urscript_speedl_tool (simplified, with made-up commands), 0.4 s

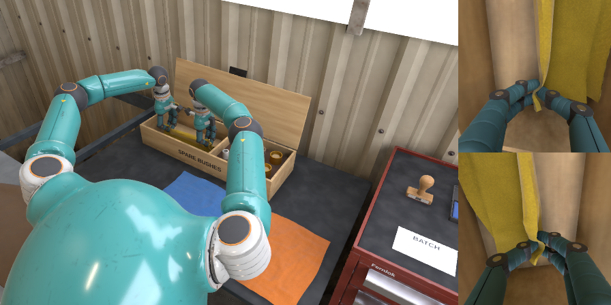R -68 742 996, 6 99 9, 54 -11 83, 0, tips 0 -3 145, 12 10 148, -12 10 148. L -221 743 1098, 7 99 12, -54 14 -83, 0, tips 0 11 144, 12 -1 146, -12 -3 144. Base. Camera 789, 1 62 78, 100 -2 0

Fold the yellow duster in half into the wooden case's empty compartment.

right: speedl(in_tool([0.000, 0.015, 0.011, -0.03, 0.01, 0.00]), a=5)
right: rq_move(255)
right: set_thumb([0.000, 0.000, 0.000])
right: set_index([0.000, 0.000, 0.000])
right: set_middle([0.000, 0.000, 0.000])
left: speedl(in_tool([0.000, -0.024, 0.014, 0.05, 0.00, 0.00]), a=5)
left: rq_move(255)
left: set_thumb([0.000, 0.000, 0.000])
left: set_index([0.000, 0.000, 0.000])
left: set_middle([0.000, 0.000, 0.000])
set_base([0.000, 0.000, 0.000])
